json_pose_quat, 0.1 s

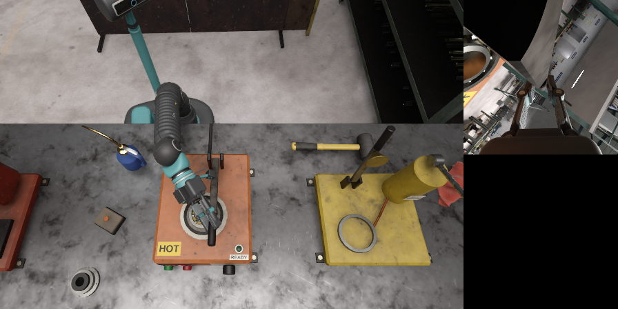R 173 -751 239, 41 -87 -27, 63 5 77, 22. Camera 207 -902 994, 6 42 -91, 99 -16 0
{"arm": {"position": [0.173, -0.751, 0.239], "rotation": [0.600, 0.685, 0.408, -0.061], "gripper": 0.022}}

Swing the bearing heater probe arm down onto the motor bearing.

{"arm": {"position": [0.172, -0.756, 0.214], "rotation": [0.564, 0.717, 0.408, -0.029], "gripper": 0.000}}
